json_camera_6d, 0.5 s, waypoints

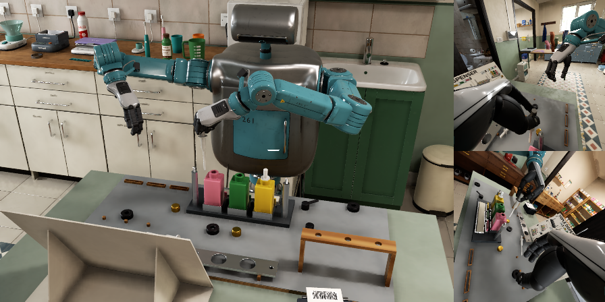R -277 -70 1389, 1 88 47, 51 40 -76, 34, tips 15 22 124, 23 72 125, 6 71 125. L -67 -56 1299, -30 47 83, 88 -21 43, 1, tips 15 -34 124, 16 -56 125, 7 -45 63. Base. Camera 834, 0 -89 -46
{"right": {"position": [-0.277, -0.070, 1.389], "rotation": [0.860, -0.249, 0.445, 0.509, 0.397, -0.764], "gripper": 0.034, "thumb": [0.015, 0.022, 0.124], "index": [0.023, 0.072, 0.125], "middle": [0.006, 0.071, 0.125]}, "left": {"position": [-0.067, -0.056, 1.299], "rotation": [-0.381, -0.855, 0.353, 0.876, -0.211, 0.433], "gripper": 0.001, "thumb": [0.015, -0.034, 0.124], "index": [0.016, -0.056, 0.125], "middle": [0.007, -0.045, 0.063]}, "base": [0.000, 0.000, 0.000]}

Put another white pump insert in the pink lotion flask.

{"right": {"position": [-0.278, -0.070, 1.389], "rotation": [0.861, -0.248, 0.445, 0.509, 0.397, -0.764], "gripper": 0.033, "thumb": [0.015, 0.023, 0.124], "index": [0.023, 0.072, 0.125], "middle": [0.007, 0.071, 0.125]}, "left": {"position": [-0.035, -0.054, 1.300], "rotation": [-0.368, -0.905, 0.216, 0.857, -0.240, 0.456], "gripper": 0.000, "thumb": [0.017, -0.045, 0.121], "index": [0.018, -0.046, 0.122], "middle": [0.007, -0.045, 0.063]}, "base": [0.000, 0.000, 0.000]}
